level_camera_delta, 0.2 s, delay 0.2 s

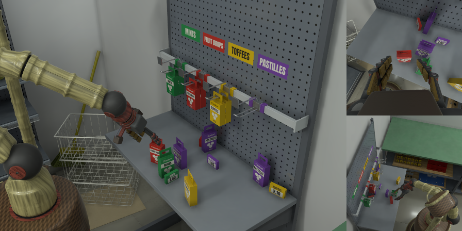R -122 776 1158, 31 81 49, 85 0 -53, 73. Base. Camera 924, -2 51 86, 100 4 0

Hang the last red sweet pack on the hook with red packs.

R506516510500500500500 B500500500
